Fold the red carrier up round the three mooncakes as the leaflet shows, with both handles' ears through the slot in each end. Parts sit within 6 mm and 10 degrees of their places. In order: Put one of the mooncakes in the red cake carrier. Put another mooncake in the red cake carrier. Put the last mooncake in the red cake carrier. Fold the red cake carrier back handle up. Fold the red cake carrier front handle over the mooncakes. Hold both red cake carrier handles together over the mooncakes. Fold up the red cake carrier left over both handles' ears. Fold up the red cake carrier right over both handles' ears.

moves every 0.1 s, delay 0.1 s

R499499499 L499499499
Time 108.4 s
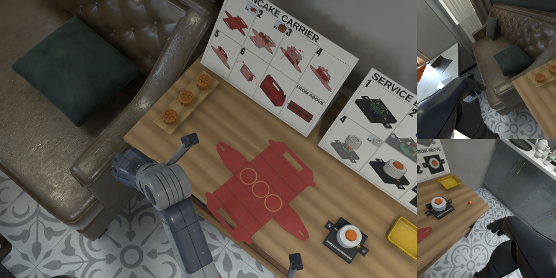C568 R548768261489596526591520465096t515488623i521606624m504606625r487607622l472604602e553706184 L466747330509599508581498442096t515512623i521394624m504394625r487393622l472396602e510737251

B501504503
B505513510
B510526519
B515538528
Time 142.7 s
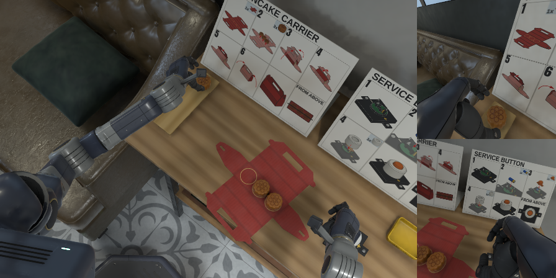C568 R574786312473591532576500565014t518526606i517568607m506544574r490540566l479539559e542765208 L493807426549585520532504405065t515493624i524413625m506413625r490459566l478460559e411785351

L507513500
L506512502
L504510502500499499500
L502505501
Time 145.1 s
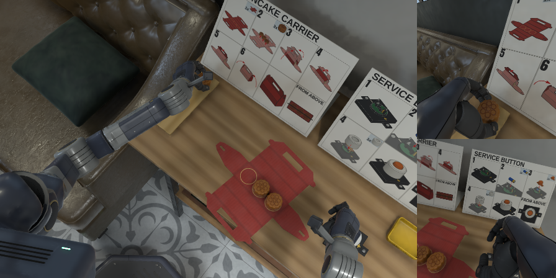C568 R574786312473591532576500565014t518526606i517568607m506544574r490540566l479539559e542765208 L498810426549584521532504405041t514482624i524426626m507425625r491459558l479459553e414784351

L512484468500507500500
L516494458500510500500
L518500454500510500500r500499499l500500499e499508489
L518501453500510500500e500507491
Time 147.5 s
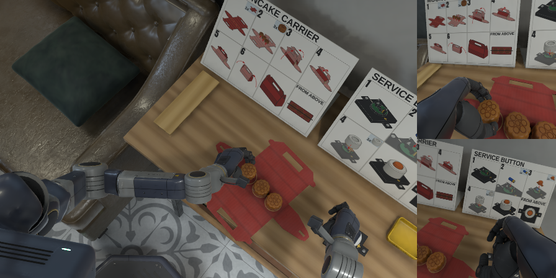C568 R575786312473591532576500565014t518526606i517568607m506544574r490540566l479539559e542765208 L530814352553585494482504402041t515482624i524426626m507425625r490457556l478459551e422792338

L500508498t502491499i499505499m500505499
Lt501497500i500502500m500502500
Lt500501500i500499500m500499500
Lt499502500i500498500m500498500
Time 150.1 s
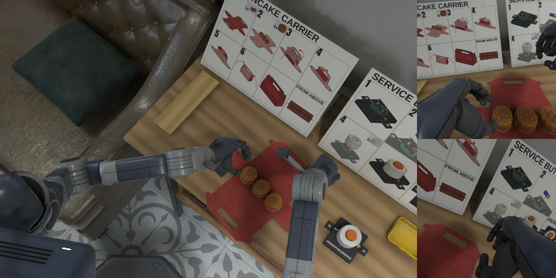C568 R572801349492599509576501565014t518526606i517567607m506543574r490540566l479539559e547755245 L525809357550584478449508414032t515478624i524430625m507430625r490460566l479461559e411792341

R495519534494500493500 L494501510501517499500t499500500i500499500m500499500
R497521523496500495500 L495501509501517498500
R499523511 L496500506501514498500
R499521502 L497499504501510499500
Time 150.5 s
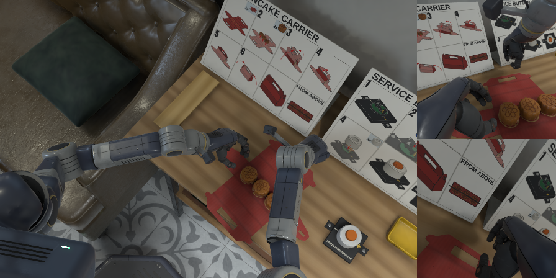C568 R570810363500600499576501565014t518526606i517567607m506543574r490540566l479539559e539752266 L523810361545583467429511430032t515476624i524430625m507430625r490460566l478460560e404787349

R500512498 L498499501
hold
hold
hold
hold
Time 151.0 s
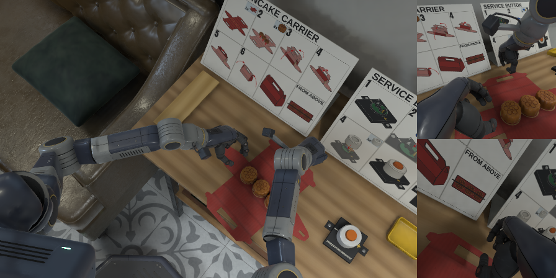C568 R570815363500600500576500565014t518526606i517567607m506543574r490540566l479539559e537754267 L522810362543583465425511435032t515477624i524430625m507429625r490460566l478460560e403784352

L500500499500501500500
hold
L499499499500500500500
R500499498
hold
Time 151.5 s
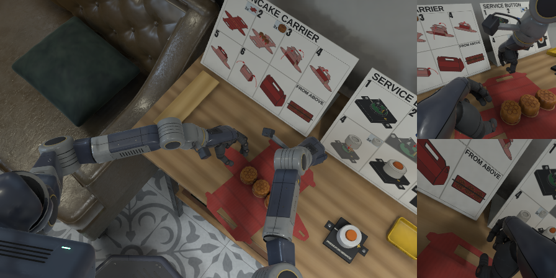C568 R570815363500600500576500565014t518526606i517567607m506543574r490540566l479539559e537754267 L522810362543583465425511435032t515477624i524430625m507429625r490460566l478460560e403784352

hold
hold
R499506499 L501506497
R498513499 L503512496
R498515499 L503514496e503501499
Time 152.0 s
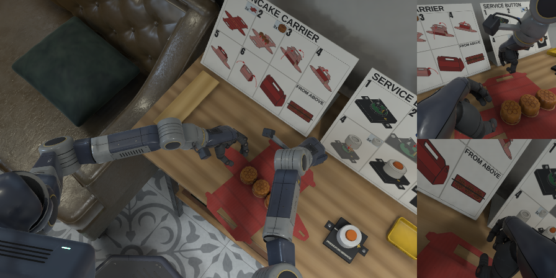C568 R571815363500600500576500565014t518526606i517567607m506543574r490540566l479539559e537755267 L522810362543583465425511435032t515477624i524430625m507429625r490460566l478460560e403784351

R500513499 L502513497
R499510499 L501510497
R499507499 L500508498
R500505499 L499507499
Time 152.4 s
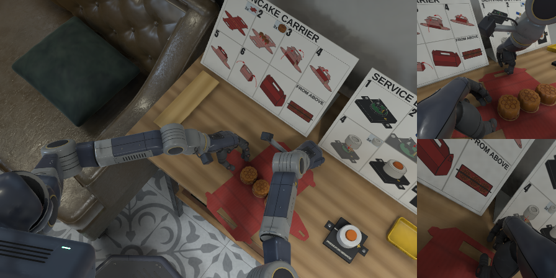C568 R570822363500600500576500565014t518526606i517567607m506543574r490540566l479539559e535757269 L523816360543583465425511435032t515477624i524430625m507429625r490460566l478460560e404785350

R500505498 L500506499
R499503498 L500505498
L500505498
hold
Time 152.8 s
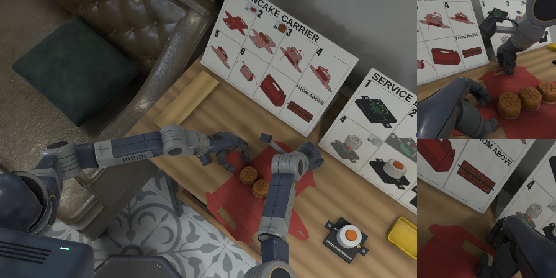C568 R570824363500600500576500565013t518527606i517567607m506543574r490540566l479539559e534758269 L523818360543583465425511435032t516476624i524430625m507429625r490460566l478460560e404786350

Rt500500501
Lt498501501
R500502499
R500504499 Lt497502501
hold
R500504499
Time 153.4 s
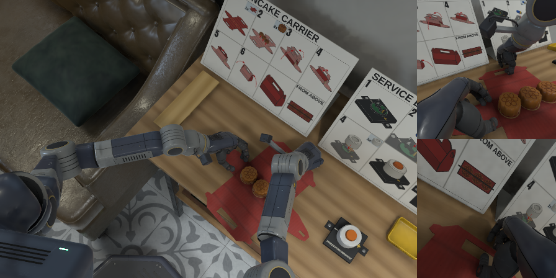C568 R570824363500600500576500565013t517527606i517567607m506543574r490540566l479539559e533758269 L523818360543583465425511435031t517476624i524430625m507429625r490460566l478460560e404785350

Rt500499501 Lt496503500
hold
Rt500504501i500496501
L501506498
Ri501495500 L501507498t495503500
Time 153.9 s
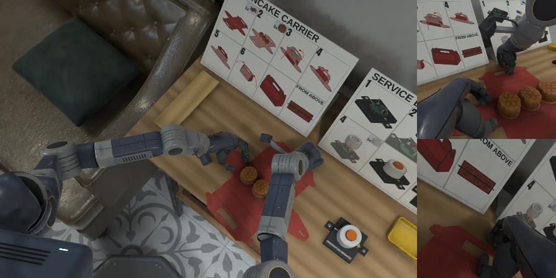C568 R570824363500600500576500565013t517527606i517566607m506543574r490540566l479539559e533758270 L523818360543583465425511435031t516476624i524430625m507429625r490460566l478460560e404785350

Rt501503500i501495500
Ri501495500
Ri500496500 Lt495503501
Rt500502500i500496501 Lt494503501
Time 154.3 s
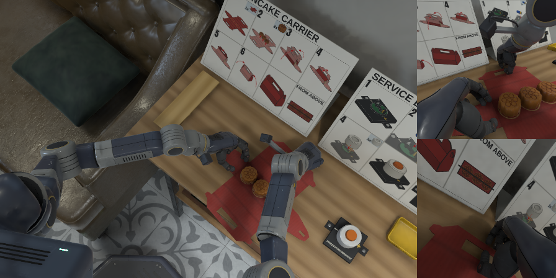C568 R570824363500600500576500565005t517532606i519560607m506543574r490540566l479539559e533758270 L523818360543583464425511435032t516476624i524430625m507429625r490460566l478460560e404785350

Rt500503500i500496501
R500500498501501498500t500504500i500496501
R499496497503501497500t500502500i500501500
R499493497504500496500t501503497i501496497m500500499r500500499l500500499 Lt493503500
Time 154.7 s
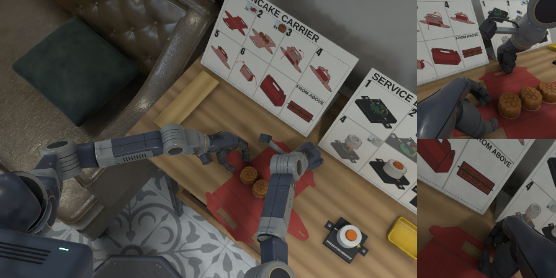C568 R570824363502600502576497565001t517534607i518558609m506543574r490540566l479539559e534758269 L523818361543583464425511435032t516477625i524430625m507429625r490460566l478460560e404785350

R499490498504500495500t501507495i502491494m500500497r500500497l500500498e508498490
R499490498505500495500t501510494i502488493l500500497
R498491498506500494500m500500497r500500497
R497490497507500491500t501512494i502488494m500500497r500500497l501501497
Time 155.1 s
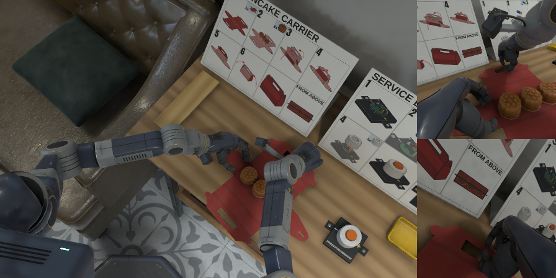C568 R570820362510599509576487564001t518534606i518558608m506543571r490540564l479539557e537758264 L523818360543583464425511435032t516477625i524430625m507429625r490460566l478460560e404785350

R496487497509500489500m500500497r500500497 Lt493502500
R495486496511500488500m500500497r500500497l501501498
R494485495511500487500m500500497r500500497l500500498 Lt492502500
R494486494511500487500e501510485
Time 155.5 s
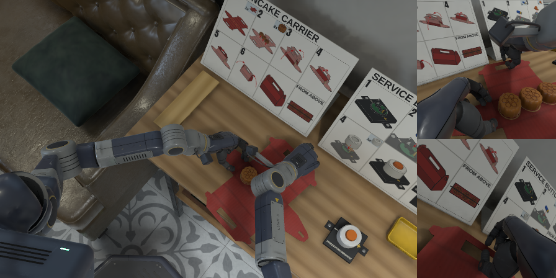C568 R569814361527594523571465560001t518534607i518557608m506544567r490540560l479540554e539762256 L523818360543583464425511435032t516477624i524430625m507429625r490460566l478460560e404785350

R493486494510499488500m500500497r500501497l500500498
R492485494508499491500
R491484493507500493500
R489485491506500493500m500501498r499501499l500501499
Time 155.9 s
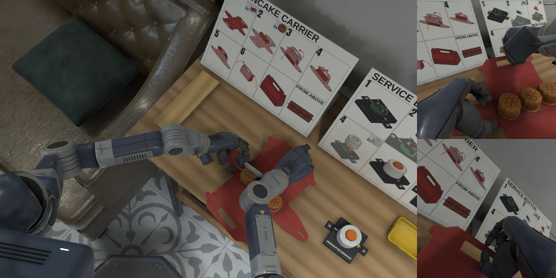C568 R567807359541584536564445554001t518534607i518557608m506544564r491541557l479540552e540766250 L523818360543583464425511435032t515477624i524430625m507429625r490460566l478460560e404785350

R488486490506500493500
R488487490507500492500
R487489489507500491500t501513492r500502499l500501500e498507490
R487491489508500490500e498507491
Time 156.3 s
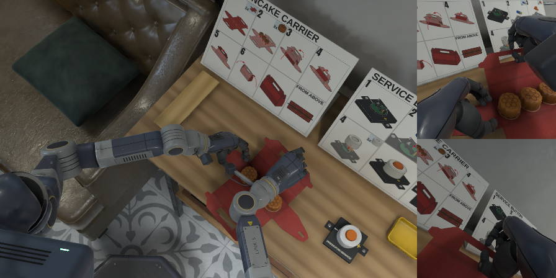C568 R563801356550575543557434549002t518533608i519556607m506545563r490542556l478541551e539770244 L523818360543583464425511435032t515477624i524430625m507429625r490460566l478460560e404785350

R487493489509500490500e496509492
R489495491508500491500
R492497494506500493500
R496499497503500496500
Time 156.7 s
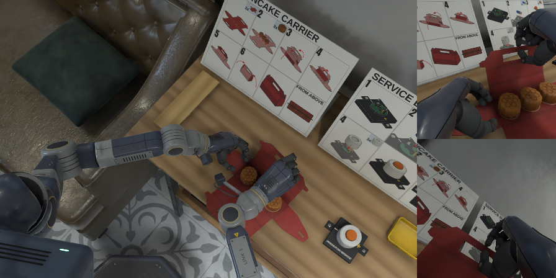C568 R558796351561560552546420538002t518533608i519556607m506545563r490543556l478542551e538774240 L523818360543583464425511435032t515476624i524430625m507429625r490460566l478460560e404785350

Lt492503499
Rt501514491i502491496
hold
Lt493503500
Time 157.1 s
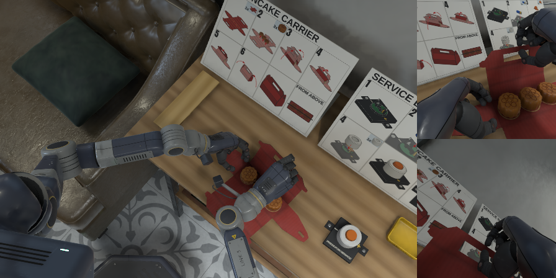C568 R557796351562557553544418537002t519533608i520556607m506545563r490543556l478542551e537774240 L524818360543583464425511435032t515477624i524430625m507429625r490460566l478460560e404785350

Rt500513492i500493497
Rt500510497i499497503m500499504
Rt500496510i498514516m499499524r500499501 Lt492503501
Rt496474517i500535519m498522553r500497503l501499502
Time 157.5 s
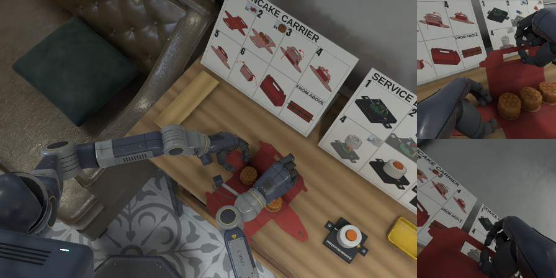C568 R557796351562557554544418537000t518538607i519555610m506543565r490543556l478542551e537774240 L524818360543583464425511435032t515477624i524430625m507429625r490460566l478460560e404785350

Rt498453515i503547511m499547555r500497506
Rt498461504i505533500m501561534r500500506l500499504
Rt499479498i504514497m502543510r500500506l500499503
Rt499491498i502504499r500500504l501497504
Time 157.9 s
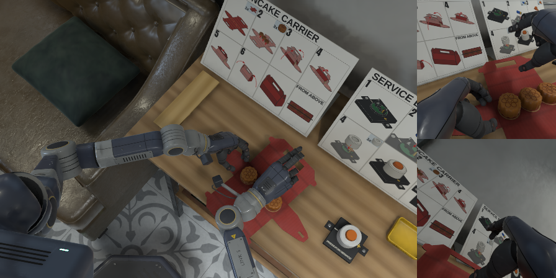C568 R557796351562557553544418537082t516496625i522602626m505586625r490540561l479541554e537774240 L523818360543583464425511435032t515476625i524430625m507429625r490460566l478460560e404785350

Rm500506499r500499503l501498503
hold
R500500500t500508501i500496500m500496499l500501502
R499500502499499504500t500516501i500488500m500488500
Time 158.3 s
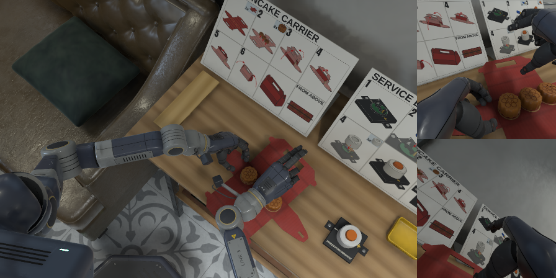C568 R557796351562557553544418537096t515488623i523604625m506606625r490540566l479538558e537774240 L524818360543583464425511435032t515477625i524430625m507429625r490460566l478460560e404785350

R499499505497498508500t500515501i500489500m500487500
R500499507496498511500t500512500i501493499m500487501
R499499509496497513500t500513500i501491499m500488500 Lt493504500
R499499510495496515500t500514500i500489500m500488500
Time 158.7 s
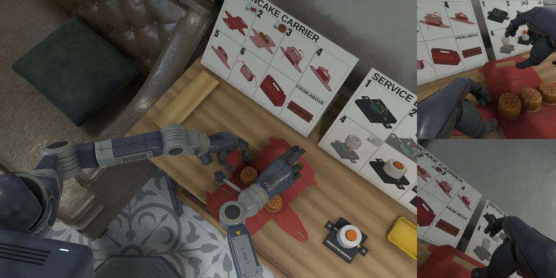C568 R556796354552567552553426542069t515506624i524591626m506590625r490540566l479539559e538773240 L524818360543583464425511435032t515477625i524430625m507429625r490460566l478460560e404785350

R499500510495496515500t500512500i500488500m500488500e508487506
R499499510495496515500t500503500i500489500m500490500
R499499510495496515500t500502500i500495500m500495500
R499500510495496515500t500498500i500499500m500499500
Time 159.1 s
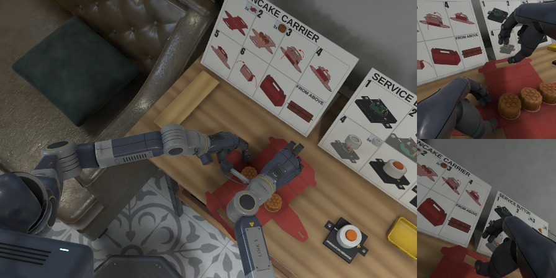C568 R555797358532581549565444551043t515518624i524576625m506575625r490540566l479539559e541768243 L524818360543583464425511435032t515477625i524430625m507429625r490460566l478460560e404785350

R500501509495497515500t500506499i499497499m500497499r500500499
R501501509495497515500t500502500i500498500m500498500r500501500
R501501508495496515500t500506499i500496500m500496499
R501501508495496515500t501514497i500493499m500493498r500500497l500500498e507480509
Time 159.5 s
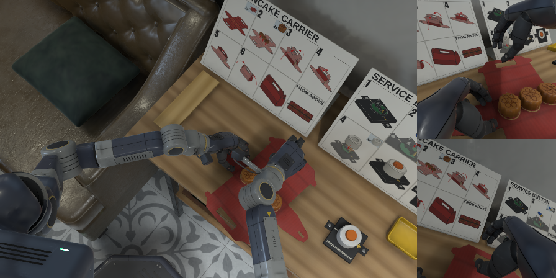C568 R554797363510590544573464558037t515521624i524574625m506573625r490540566l479539559e543763246 L524818360543583464425511435032t515477625i524430625m507429625r490460566l478460560e404785350

R502502508494497515500t500499500i500500501m500501500r500500501l500500501
R504505510492498514500i500503500m500503501r500500501l500500501
R505508512491499513500 Lt493503499
R507510511490500513500i500501500
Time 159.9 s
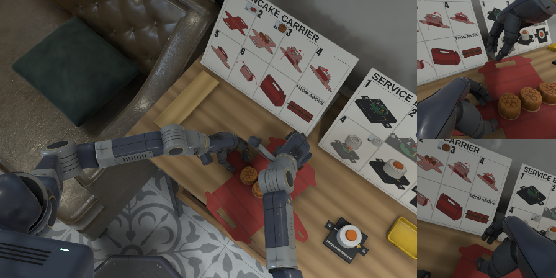C568 R555799367488593534576487563035t515522624i524573625m506572625r490540566l479539560e545755252 L524818360543583464425511435032t515477624i524430625m507429625r490460566l478460560e404785350

R508510508490501512500
R507508506492500509500
R504507504495500507500
R502511501496500505500
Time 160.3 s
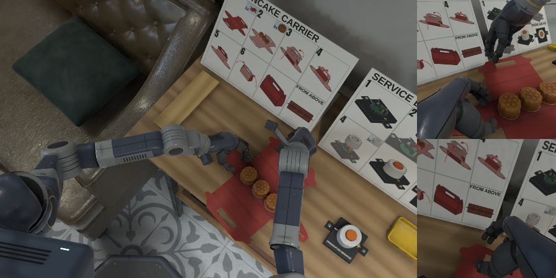C568 R557803370474594522577507564037t515521624i524573626m506573625r490540566l479539560e541751263 L524818360543583464425511435032t515477623i524430625m507429625r490460566l478460560e404785350

R501515499497500503500 Lt492503501
R498515497
R494510495e501504496
R492502492e506500491
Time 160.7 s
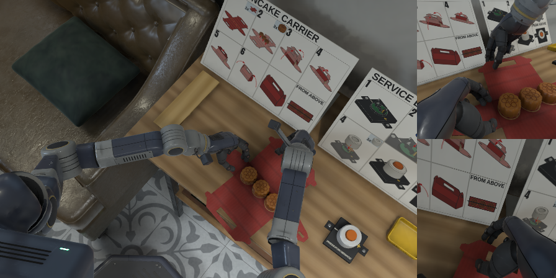C568 R557809369468593518576514563037t515521624i524573626m506573625r490540566l479539560e539752266 L524818360543583464425511435032t515477624i524430625m507429625r490460566l478460560e404785350

R490493491501500499500
R490486490502500498500
R489483490502500498500
R488482490503500497500
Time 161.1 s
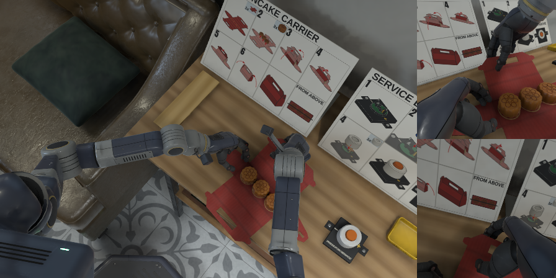C568 R553806366471593520577510563038t515521624i524573626m506573625r490540566l479539560e542752260 L524818360543583464425511435032t515477624i524430625m507429625r490460566l478460560e404786350

R487483489504500495500
R486485488504500494500
R485487487505500494500
R484489486506500494500e505503483
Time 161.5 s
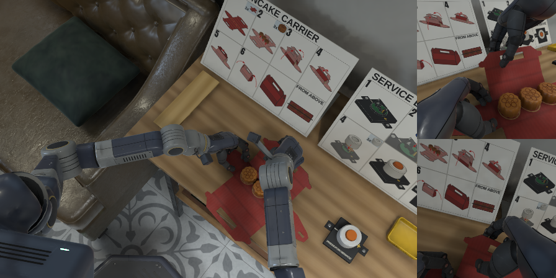C568 R547798361478594526577500563038t515521624i524573626m506573625r490540566l479539560e546752253 L524818360543583464425511435032t515477624i524430625m507429625r490460566l478460560e404786350

R482491485506500493500t500504500m500496500e504503484
R482493485505499493500t500505500e502506485
R482496485505499494500m500495500e500509487
R482499486505500495500t500504500m500501500e499510488
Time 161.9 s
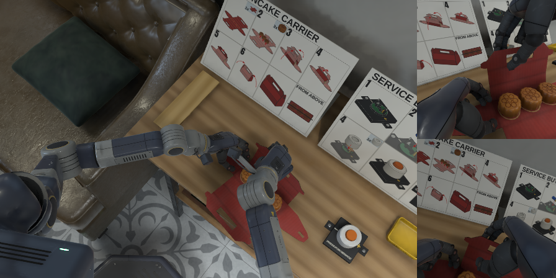C568 R540795355488593534576486563033t515524624i524573626m506571625r490540566l479539560e548754245 L524818360543583464425511435032t515477624i524430625m507429625r490460566l478460560e404785350

R483501487504500495500
R483502488504500495500t500503500
R485502489504500496500t500503500
R491501493
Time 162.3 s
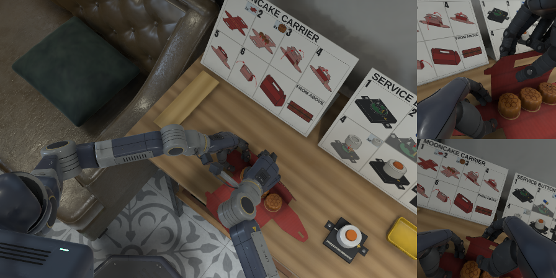C568 R533795350495591540575477562031t516527624i524573626m506573625r490540566l479539560e547759240 L524818360543583464425511435032t515477624i524430625m507429625r490460566l478460560e404785350

R497500498500500499500t499503500
hold
Rt500502500
Rt500502500
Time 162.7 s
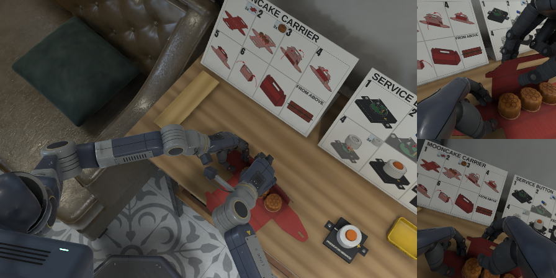C568 R531795349497591542575474561026t515532624i524573626m506573625r490540566l479539560e546761239 L524818360543583464425511435032t515477624i524430625m507429625r490460566l478460560e404785350

Rt500502500 Lt493503499
hold
R500500499t500502500
Rt500502500 Lt493503500
Rt500502500
Rt500502500 Lt493502501
Rt500502500
Rt500498500i500499500
Rt500504498i500496499m500496499r500500499l500500499
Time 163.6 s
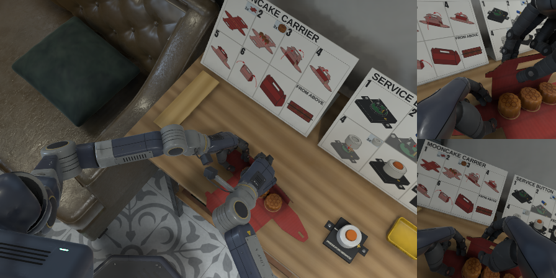C568 R531795348497591542575474561022t515536624i524573626m506573625r490540566l479539560e546761239 L524818360543583464425511435032t515476624i524430625m507429625r490460566l478460560e404785350

Rt501513495i499491498m500492497r500500497l500500497
Rt502522491i499487497m500488496l501500497 Lt494502500
Rt502520491i499489497m500489496r500500497
Rt502512494i499492498m500492498r500500497l501501498
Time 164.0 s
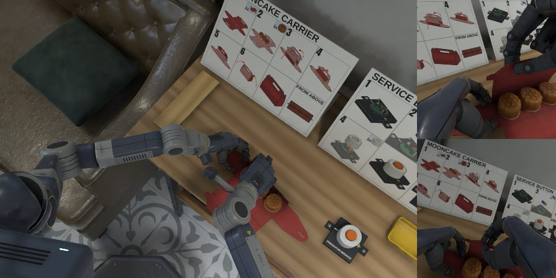C568 R531795349497591542575474561002t516548619i523565624m506565623r490540564l479539557e546761239 L523818360543583464425511435032t515476624i524430625m507429625r490460566l478460560e404785350

Rt501510496i499492498l501500498
R500501499501500499500m499493498r500500497l500500498
R499504499504500496500t501511495i499492498m499492497r500500497l500500498
R499507498505500494500t502512494i499491497m499491497l500500498e496509495
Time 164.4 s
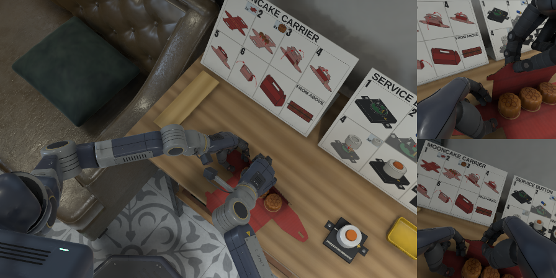C568 R531795349499590543574472561000t516551619i523563624m506563623r490540560l479540555e546761239 L523818360543583464425511435032t515476624i524430625m507429625r490460566l478460560e404785350

R499509498504500494500m500491497r500501497l500501498e496509495 Lt494503500
R499511499504500495500t501511495l500501498e495511496
R499513499503500496500
R500516499502500496500i499490497r499501499l500501499
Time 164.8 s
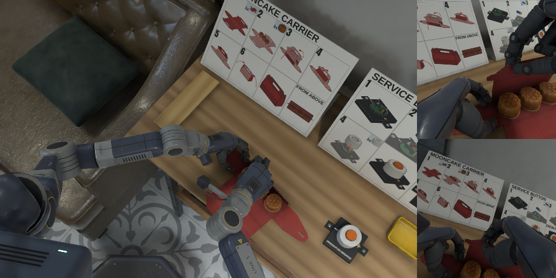C568 R531796348507586551571460558000t517552619i523563624m506563623r491541557l479541552e544765236 L523818360543583464425511435031t515476624i524430625m507429625r490460566l478460560e404785350

R500517500502501497500
R500517500502501497500t501512494i499491498r499501499
R499512499502500497500t502514492i499493498r500502499
R498509498502500498500t502516492i499492498
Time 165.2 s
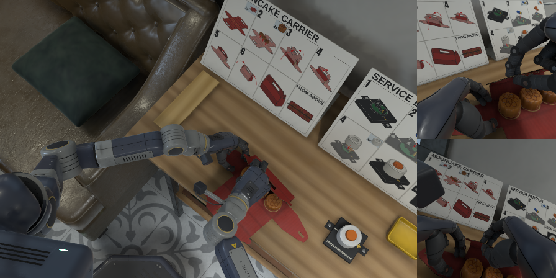C568 R531801348512583554568453556000t516550620i523562624m506564624r490542556l478541551e541770234 L524818360543583464425511435032t516477624i524430625m507429625r490460566l478460560e404785350

R498505499501500499500
hold
R500502500 Lt494503501
hold
R502500501499500501500t502509495i499495498m500494498
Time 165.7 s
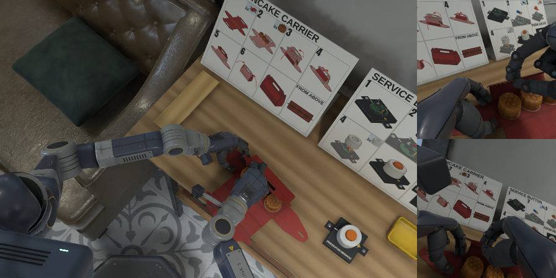C568 R530802348514582556567451555000t516550620i523563624m506564624r490543556l478541551e540772233 L523818360543583464425511435032t516477624i524430625m507429625r490460566l478460560e404785350

R505496505498500503500t500501500i500499500m500499500
R508491507497500504500t500499500i500501500m500501500
R508489507497500504500t500498500i500503500m500503500e509484509
R507485506497500503500t500497500i500504500m500504500
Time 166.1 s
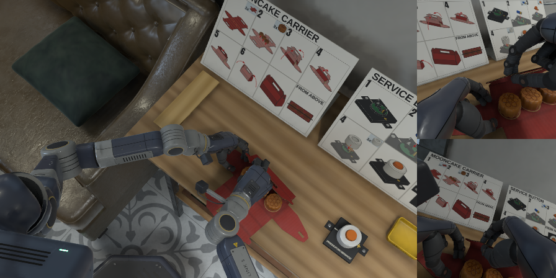C568 R532800349511584554569455556000t516549621i523563624m506565624r490543556l478541551e542770235 L523818360543583464425511435032t516476625i524430625m507429625r490460566l478460560e404785350

R506479503497500503500t500487501i500508500m500508500r500499502l500499502
R502477496498500503500t499474503i500515501m500515501r500498504 Lt493503500
R496482483499499502500t499475503i500514501m500511501r500496505l500498505e507491488
R492492468500499502500t499482502i500507501m500505501r500499506e504499473
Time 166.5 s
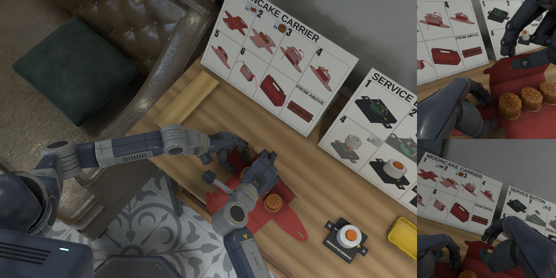C568 R534792350507586550571460558023t516536622i523573625m507574624r490542558l478541553e545763237 L523818360543583464425511435032t516477625i524430625m507429625r490460566l478460560e404785350

R489502456502499501500t500491501i500499500m500498501r500500504e497509459
R487508451503499500500i500496500r500501503l501500502e492514449
R486510449504499500500t500498500m500498500r500500502e487513445
R486511449504499500500r500500502l501500502e483509442 Lt494504499
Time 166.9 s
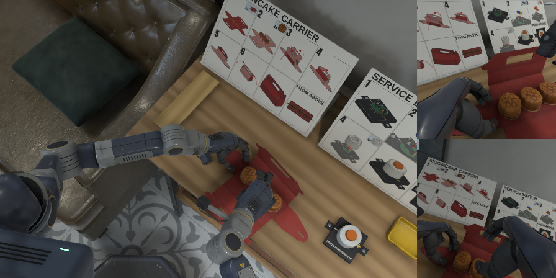C568 R529791333505585552571460558046t515518624i523579625m507578626r490541563l478539557e544765220 L523818360543583464425511435032t516476625i524430625m507429625r490460566l478460560e404785350

R486513450503499500500t500499500l500500502e479504441
R487518456503499500500e476501447
R488526467502499500500r500499501e475502458
R490534478501499500500e477505472
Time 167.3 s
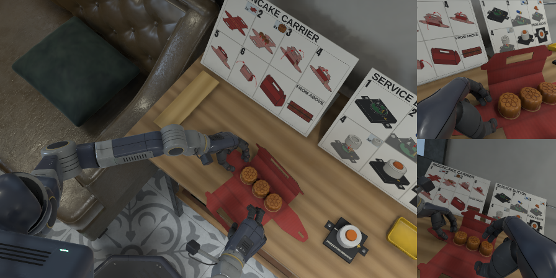C568 R524797311505582558570456557045t515517624i523577626m506577625r490541565l479539559e535768195 L524818360543583464425511435032t516477624i524430625m507429625r490460566l478460560e404785350

R494538488 Lt494504501
R496539494500499500500
R496538497
R499530500500500500500
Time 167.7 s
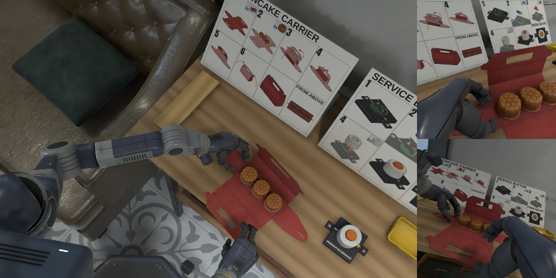C568 R520813305505581559569455557046t515516624i523577626m506577625r490540566l478539559e526772187 L524818360543583464425511435032t516477624i524430625m507429625r490460566l478460560e404785350

R506516505 Lt493503500
R511505509
R511498510 Lt493503500
R509493507 Lt494503501
